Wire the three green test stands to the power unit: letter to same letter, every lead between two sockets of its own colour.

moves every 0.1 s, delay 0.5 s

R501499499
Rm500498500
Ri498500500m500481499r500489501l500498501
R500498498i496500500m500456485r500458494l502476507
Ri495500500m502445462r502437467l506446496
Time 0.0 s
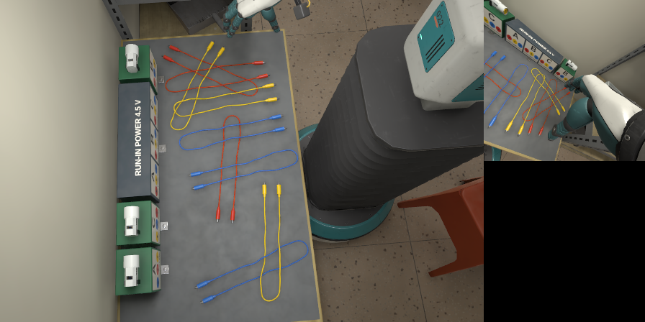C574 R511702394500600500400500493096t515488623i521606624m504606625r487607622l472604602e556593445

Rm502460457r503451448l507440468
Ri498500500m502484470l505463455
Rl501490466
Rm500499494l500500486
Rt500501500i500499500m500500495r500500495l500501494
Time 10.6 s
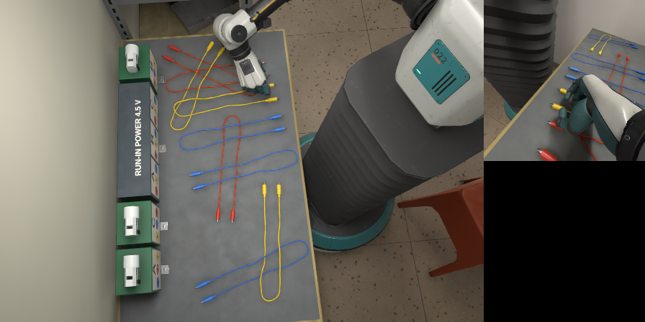C574 R526769392541591509521500402009t517530607i518563608m506544574r490540566l478539560e562695441

R494501497501500497500
R491499497t500501500
R491499497501500498500
R491499497501500498500
R492500497501500497500
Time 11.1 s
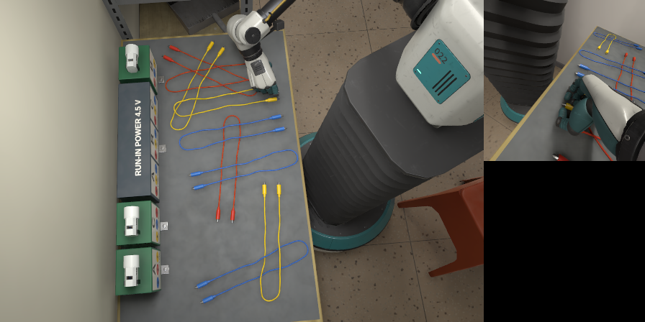C574 R531774394536593508521500402009t517530607i518563608m506544574r490540566l478539560e568693444

R495502498
R498503498
R500502499
hold
Rt499500500
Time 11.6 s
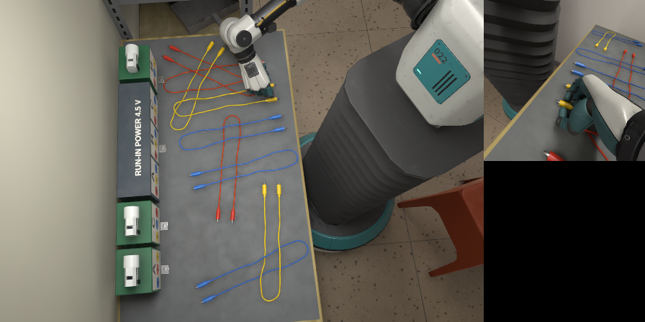C574 R527775393540591509521501402008t518531607i518563608m506544574r490540566l478539560e566698439

Ri500501501
hold
Rt499505500i500496501
hold
Ri500495500
Ri501495500
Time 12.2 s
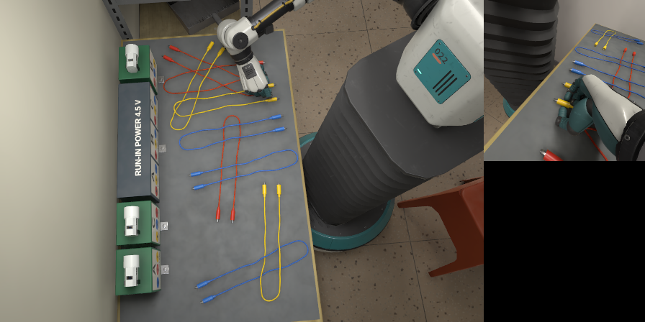C574 R526775393541591510521501402008t518531606i518563607m506544574r490540566l478539560e565700437

Ri501497500
Rt501507495i502492495m500500499r500500498l500500499
Rt502516489i503484489m500500497r500500497l501500497
Rt503523484i504478483r500500497
R500494499t503520487i504481487m500500497r500500497l501501497
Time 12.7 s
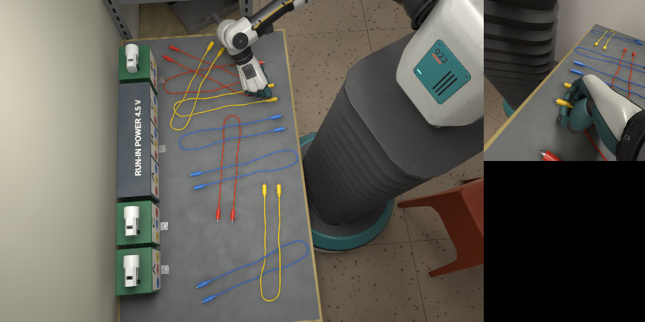C574 R526775393541591509521501402002t518535606i518559608m506544574r490540566l478539560e565700437

R500486499t503522486i505479485m500500497r500500497
R500474499t502520487i504480486m500500497r500500497l500500498
R500463500t502516490i504484489m500500497r500500497l500500498
R497460497502503501500t501512493i503487492m500500497l500500498
R493465492505508504500t500509495i502490494m500500497r500501497l500501498
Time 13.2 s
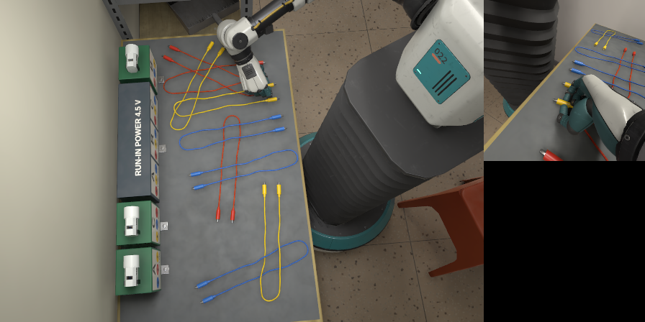C574 R526775393541591509521501402000t518536605i519557607m506544571r490540563l479539557e565700437

R489477486507513505500t501512493i503487492m500500497l500501498
R487489484508516506500t501508495i502491494m500500497r500501498l500501498
R485497486508518505500i502491495r499501498
R485500490506519504500t501510494i502490494m500501498l500501499
R485500493505520503500t501509495i502491495r499502499
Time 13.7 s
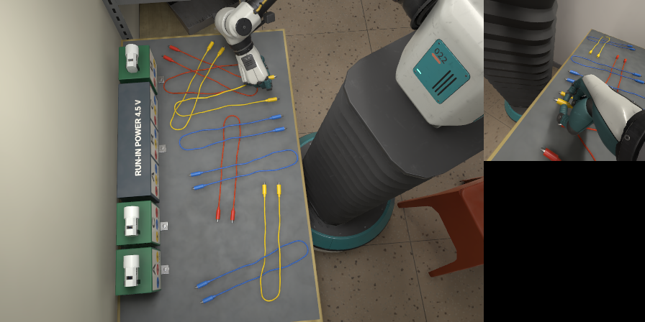C574 R524760392539591511517504402000t518536605i519557607m506544566r491540559l479540553e559682449

R486500495503520502500t501512495i502489495
R486500495502521502500
R487500496501521502500
R489499496500520502500
R489499496500520502500
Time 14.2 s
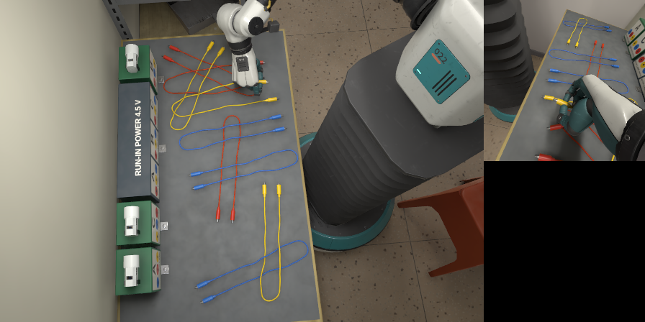C574 R517758386536593510486516402000t518536605i519557607m506545562r490542556l478542551e558678451

R488499497500521501500i502488493
R487499498500521501500
R487499500499521501500
R487499501499520501500
R487499501499521500500
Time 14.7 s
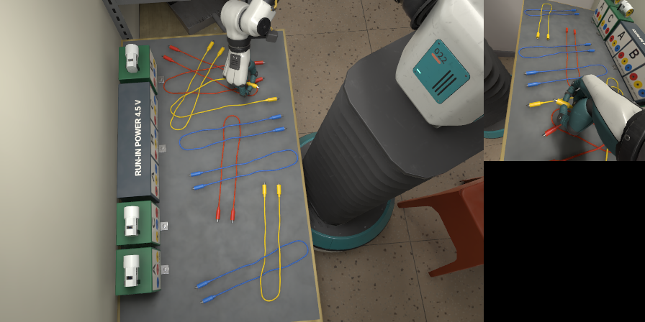C574 R511758385535594499452517414000t518536606i519557608m506545562r490543556l478542551e558673453

R487499502498521501500
R487499502498521502500
R488499502498521502500
R489499502497521502500t501513493i503487492
R490499502497520503500t501511494i502488493
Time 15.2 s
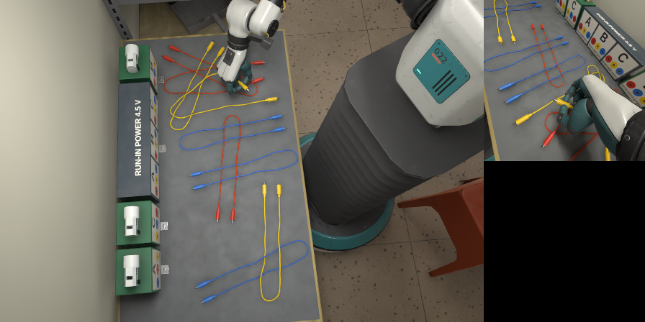C574 R504758384531594486425515436000t518536606i519556608m506545562r490543556l478542551e560671454

R490499503497520504500
R490499505497520505500
R491499506497519505500t502512493
R493500506498517504500t504514492i496489492
R495500505498513503500t504512493i496490493
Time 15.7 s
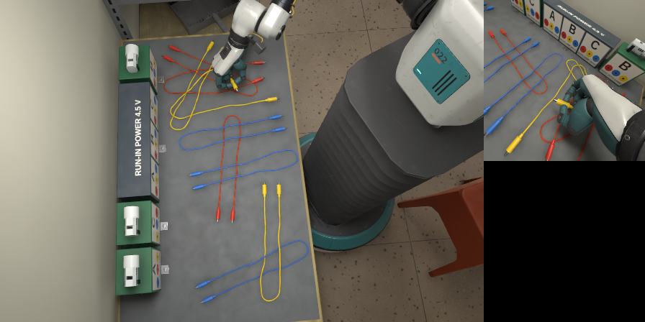C574 R497758386520594472407510466000t518536606i520557608m506545562r490543556l478542551e567676454

R496499504499510503500
R497499502500506502500t504512493i501489493
R498499500500503501500
hold
hold
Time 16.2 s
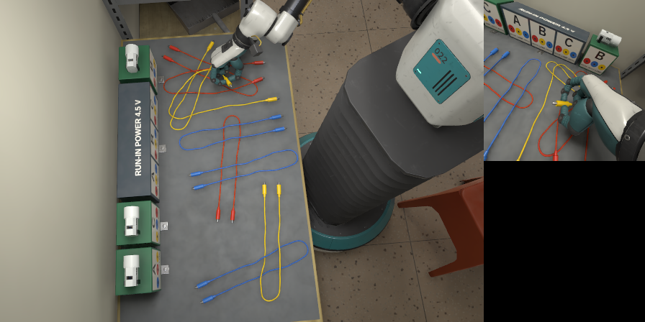C574 R493758389504593464400502495000t517536606i520556608m506545562r490543556l478542551e575683452

hold
B500500505
B501502518
B502504536
B503506552
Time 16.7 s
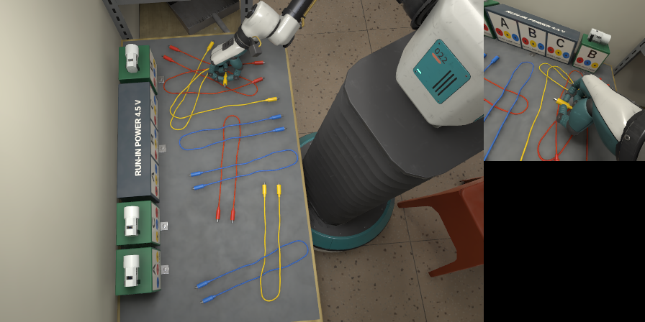C574 R492758389500593463400500501000t519536606i519556608m506545562r490543556l478542551e577684452

B503507561
B503507562
B503506556
B502504541
B501502523
